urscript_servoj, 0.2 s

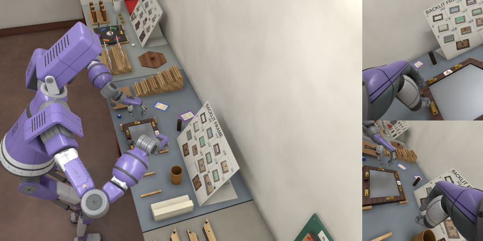R joints 55 67 -28 121 79 -62 -5, 460 -217 183, 7 7 -100, 70 71 9, 5, tips 15 32 125, 16 61 125, 6 43 74, -10 40 66. L joints 83 60 -92 132 10 -61 94, 444 128 75, 17 -20 -96, -98 3 -18, 26, tips 15 -26 124, 21 -67 125, 4 -68 125, -13 -68 121. Torso joints 442. Base. Camera 218 -1109 1388, 24 64 -73, 95 -31 4
servoj([0.9677, 1.1688, -0.4842, 2.1091, 1.3787, -1.0805, -0.0910]) # right
rq_move(243) # right
set_thumb([0.015, 0.032, 0.125]) # right
set_index([0.016, 0.061, 0.125]) # right
set_middle([0.006, 0.043, 0.074]) # right
set_ring([-0.010, 0.040, 0.066]) # right
servoj([1.4487, 1.0542, -1.6093, 2.3040, 0.1659, -1.0675, 1.6341]) # left
rq_move(185) # left
set_thumb([0.015, -0.026, 0.124]) # left
set_index([0.021, -0.067, 0.125]) # left
set_middle([0.004, -0.068, 0.125]) # left
set_ring([-0.013, -0.068, 0.121]) # left
set_torso([0.442])
set_base([0.000, 0.000, 0.0000])

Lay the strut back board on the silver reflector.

servoj([0.9657, 1.1686, -0.4854, 2.1083, 1.3777, -1.0795, -0.0918]) # right
set_thumb([0.015, 0.032, 0.124]) # right
servoj([1.5181, 1.1891, -1.6170, 2.3029, 0.3472, -0.9971, 1.5070]) # left
